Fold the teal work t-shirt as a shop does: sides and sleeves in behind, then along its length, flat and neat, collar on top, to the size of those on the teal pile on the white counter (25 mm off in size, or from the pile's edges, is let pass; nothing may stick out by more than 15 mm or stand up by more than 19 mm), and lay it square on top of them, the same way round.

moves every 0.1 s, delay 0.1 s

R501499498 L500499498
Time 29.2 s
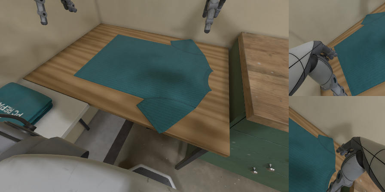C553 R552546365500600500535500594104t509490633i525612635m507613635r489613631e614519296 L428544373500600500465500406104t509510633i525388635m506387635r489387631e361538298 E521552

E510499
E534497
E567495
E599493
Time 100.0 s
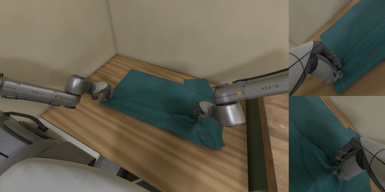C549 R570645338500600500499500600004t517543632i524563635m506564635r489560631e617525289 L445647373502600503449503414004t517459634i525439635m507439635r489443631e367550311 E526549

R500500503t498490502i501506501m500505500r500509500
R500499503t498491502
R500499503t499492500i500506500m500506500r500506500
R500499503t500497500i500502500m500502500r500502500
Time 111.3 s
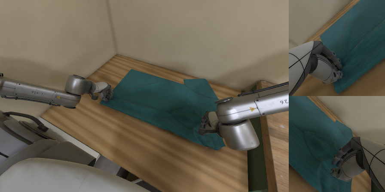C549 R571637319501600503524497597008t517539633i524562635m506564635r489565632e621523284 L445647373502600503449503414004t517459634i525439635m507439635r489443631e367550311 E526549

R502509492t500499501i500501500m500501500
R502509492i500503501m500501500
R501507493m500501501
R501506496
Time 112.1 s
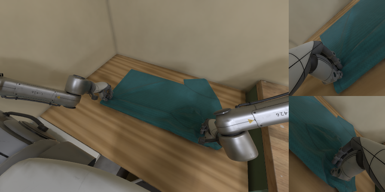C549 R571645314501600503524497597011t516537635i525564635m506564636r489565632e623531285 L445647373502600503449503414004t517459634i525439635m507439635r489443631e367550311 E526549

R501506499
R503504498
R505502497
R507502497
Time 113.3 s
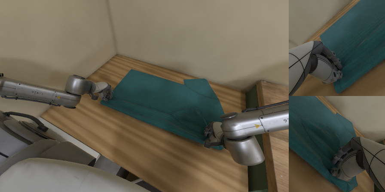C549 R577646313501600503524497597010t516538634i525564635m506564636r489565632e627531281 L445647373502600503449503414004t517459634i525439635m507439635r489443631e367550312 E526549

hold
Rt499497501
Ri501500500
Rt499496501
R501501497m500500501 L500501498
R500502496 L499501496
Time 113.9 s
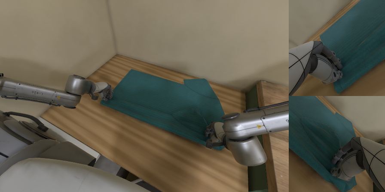C549 R578646312501600503524497597010t516538634i525564635m506564635r489565632e628531281 L445647373502600503449503414004t517459634i525439635m507439635r489443631e367550311 E526549

R499502494 L498501494
R498501493i499500500 L497501493
R498501492t499495501 L497501492
R498501491 L497501492
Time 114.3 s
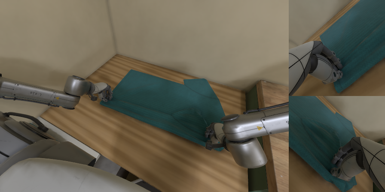C549 R577646311501600503524497597010t516538634i525564635m506564636r489565632e628531281 L445647372502600503449503414004t517459634i525439635m507439635r489443631e367550311 E526549

R497501491 L496501492
R497502491t499495501i500499500 L495501491
R497501490 L495501491
R497501490 L496501490
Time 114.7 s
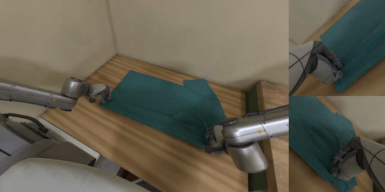C549 R576646308501600503524497597011t516537634i525564636m506564636r489565632e628533281 L443647369502600503449503414004t517459634i525438635m507439635r489443631e366547309 E526549

R496502490 L496501490
R497501490 L495501491
R497501490 L495501491
R497502490 L495501490
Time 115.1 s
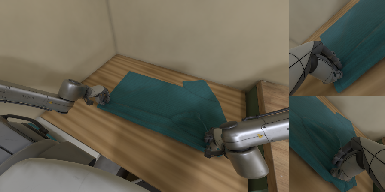C549 R574646304501600503524497597011t516537634i525564636m506564636r489565632e628535281 L442647365502600503449504414004t517459634i525438635m507439635r489443631e365545307 E526549

R497501490 L496501490
R497501491 L496501491
R497502491m500499499 L496501492
R497501492 L496501492
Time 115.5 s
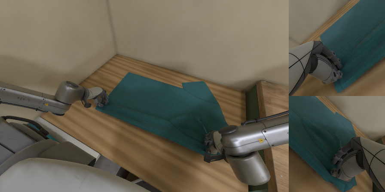C549 R573646301501600503524497597011t516537634i525564636m506564636r489565632e628537282 L440647362502600503449503414004t517459634i525438635m507439635r489443631e365543306 E526549

R498501492 L497501493
R498502493 L497501494
R499501494 L497501495
L498501496
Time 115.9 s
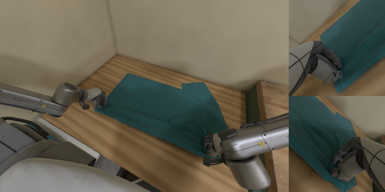C549 R572647299501600503524497597011t516537634i525564636m506564635r489565632e628538282 L439647360502600503449503414004t517459634i525438635m507439635r489443631e365542305 E526549

R500497497 L499497497
R500486498 L499489498
R501478499 L499481499
R501475500500499500500t500502500m500500501e499471494 L500477499
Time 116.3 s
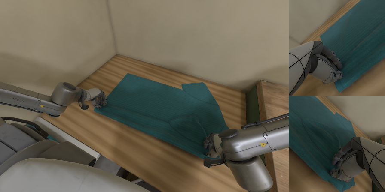C549 R572643299501600503524497597014t516533635i525564635m506564635r489565632e628533281 L439644360502600503449503414006t517460634i525439635m507439635r489443631e366536305 E526549

R502475503500498500500t500500499i500504500m500504501r500503500e497468493 L502478500t500501500i500499500r500499500
R504475509500498500500t500497499i500507500m500507500r500507500 L503479505500499500500t499505500i500494501m500495500r500493500
R505476517500498500500t499493499i500510500m500510500r500510500 L505480511500498500500t498510500i500489501m500489500r500491499
R507476525500497500500t499493500i500508500m500508500 L508480517500498500500t498511500i500488500m500488500r500487500
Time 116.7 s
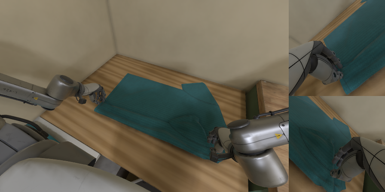C549 R573632302501600503522497598020t516532634i525569635m506569635r489569632e627519277 L440635362501600503450503414012t516464634i525435635m507436635r489439631e369527306 E526549

R510478531500497500500 L511482522500498500500r500489500
R512481537500497500500e492470491 L514484527501498500500r500491500
R513485542500497500500 L515487530501498500500r500495500
R513488544500498500500 L516491531501498500500t500501500e500534514
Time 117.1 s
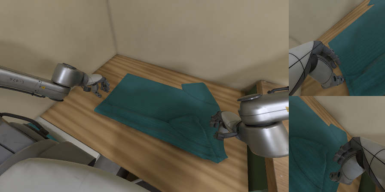C549 R577624317501600503517497598032t515527634i525575635m507575635r489575632e624506273 L445628373502600503452503412031t515473634i525425635m507426635r489426631e367534308 E526549

R513492542500498500500 L516494530500498500500e505534518
R512495539 L516495528e507530519
R509497529501499500500 L512497521501499501500
R505498513 L506498510
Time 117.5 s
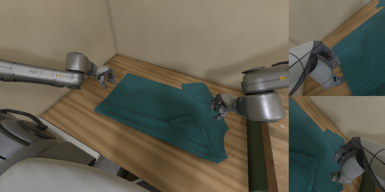C549 R581621333501600502515498599032t515527634i525575635m507575635r489575632e620502274 L450626384502600502454502411032t515473634i525425635m507426635r489425631e369544313 E526549

hold
hold
hold
hold
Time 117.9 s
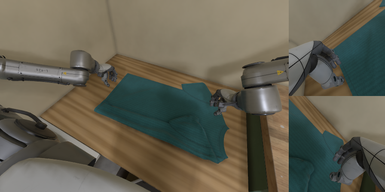C549 R582621336501600503514497599032t515527634i525575635m507575635r489575632e619502275 L452626387501600503454503411032t515473634i525425635m507426635r489425631e370547315 E526549

hold
R500501499 L500500499
L500499499
L500499499
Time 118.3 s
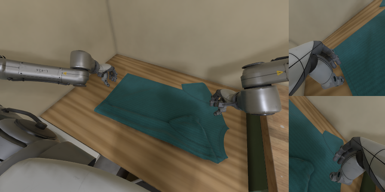C549 R582621336501600503514497599032t515527634i525575635m507575635r489575632e619503275 L452626387501600503454503411032t515473634i525425635m507426635r489425631e370547315 E526549

R501500499
hold
R501500500i500499500m500499500 L501499499r500501500
R501499508 L504499505i500501500
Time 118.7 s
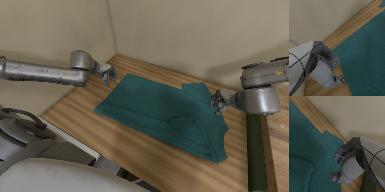C549 R582621337501600503514497599032t515527634i525575635m507575635r489575632e619503275 L452626387501600503454503411032t515473634i525425635m507426635r489425631e370547315 E526549

R502499519 L507499512
R503500527t500501500 L510500517
R504501530500499500500 L511500520
R505501532 L512500521500499500500
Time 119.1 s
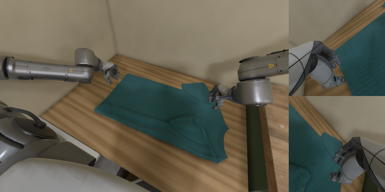C549 R583622347501600502514498599031t515527634i525574635m506574635r489575632e614503280 L455627394501600502454503411032t515473634i525426635m507426635r489425631e373553320 E526549

R505502534e490511516 L513500521
R504503536e498520514 L513501522
R505504536e504527512 L513503523
R505506537e504529512 L514504523501499500500
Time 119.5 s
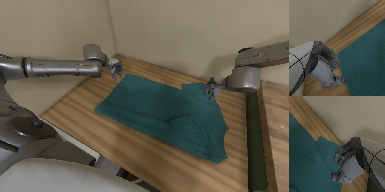C549 R585623363501600502513498599031t515527634i525574635m506574635r489575632e612510286 L461628405501600502455502411032t515473634i525426635m507426635r489425631e379561327 E526549

R505507537501499501500e503532513 L513504522
R505508536e504536512 L512505521
R505509534e502537512 L512506520
R505510532 L511507519501499500500
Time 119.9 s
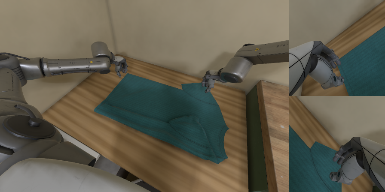C549 R587627379501600502512498599031t515527634i525574635m506574635r489575632e613523291 L466631415501600502456503410032t515473634i525426635m507426635r489425631e386568334 E526549

R504511531501499500500 L510507518
R504512529 L509508517
R504513527 L508508515
R504513525 L507508513
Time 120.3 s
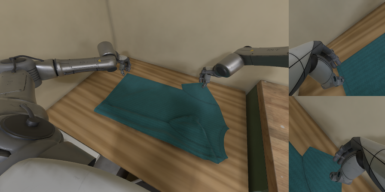C549 R588631392501600502511498599031t515527634i525574635m506574635r489575632e611534295 L469634422501600502457503410032t515473634i525426635m507426635r489425631e391572337 E526549

R503513522 L506509511
R503515518 L505512509
R502518515 L505514507
R502520512 L504515506500499500500
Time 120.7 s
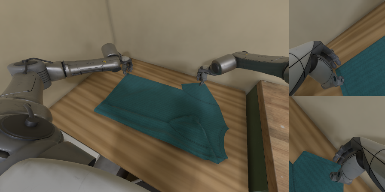C549 R589639402501600502511498599031t515527634i525574635m506574635r489575632e606552299 L472640427501600503457503410032t515473634i525426635m507426635r489425631e397578340 E526549

R502519509501500500500 L503513504
R501512504 L502508502
R500504500
L500498498
